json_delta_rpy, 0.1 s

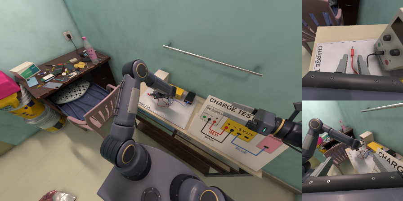R 404 -156 1074, 32 91 -27, 87 -40 -30, 110. L 557 297 788, 22 72 -66, 96 -29 0, 26. Base. Camera 38 34 1435, 54 29 -79, 47 -88 0

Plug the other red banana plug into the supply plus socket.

{"left": {"position": {"x": 3.3, "y": 10.5, "z": -9.8}}}
